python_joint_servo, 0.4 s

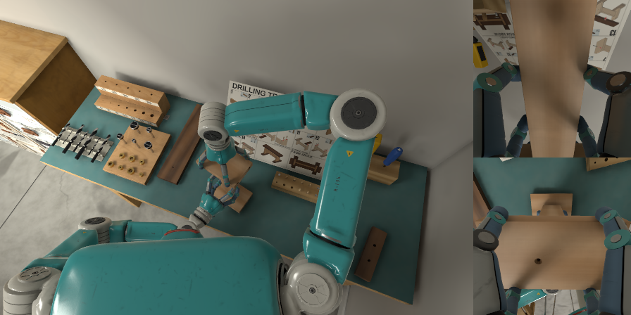R joints 109 47 -89 114 -70 75 77, 368 -95 302, 0 1 -100, -99 -12 0, 123, tips 0 -69 124, 68 0 124, 0 67 124, -67 0 124. L joints 34 16 -85 105 -57 -56 46, 368 -94 140, 78 -62 0, 44 56 -70, 79, tips 0 48 123, 45 0 122, 0 -45 122, -48 0 123. Torso joints 569. Base. Camera 28 -166 1025, 44 4 -90, -4 -100 -7
right.servo_j([1.898, 0.828, -1.561, 1.985, -1.214, 1.309, 1.348])
right.gripper.move(0.123)
right.move_thumb(0.000, -0.069, 0.124)
right.move_index(0.068, 0.000, 0.124)
right.move_middle(0.000, 0.067, 0.124)
right.move_ring(-0.067, 0.000, 0.124)
left.servo_j([0.589, 0.287, -1.484, 1.827, -1.002, -0.979, 0.800])
left.gripper.move(0.079)
left.move_thumb(0.000, 0.048, 0.123)
left.move_index(0.045, 0.000, 0.122)
left.move_middle(0.000, -0.045, 0.122)
left.move_ring(-0.048, 0.000, 0.123)
torso.move(0.569)
base.move(0.000, 0.000, 0.000)

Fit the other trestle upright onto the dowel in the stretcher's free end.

right.servo_j([1.884, 0.825, -1.570, 1.993, -1.236, 1.296, 1.355])
right.gripper.move(0.108)
right.move_thumb(0.000, -0.011, 0.119)
right.move_index(-0.013, -0.008, 0.102)
right.move_middle(0.001, -0.001, 0.113)
right.move_ring(0.010, -0.009, 0.103)
left.servo_j([0.589, 0.286, -1.484, 1.827, -1.000, -0.979, 0.797])
left.gripper.move(0.064)
left.move_thumb(0.000, 0.007, 0.110)
left.move_index(-0.015, -0.008, 0.083)
left.move_middle(0.007, 0.015, 0.084)
left.move_ring(0.005, -0.005, 0.097)
base.move(0.000, 0.000, -0.001)
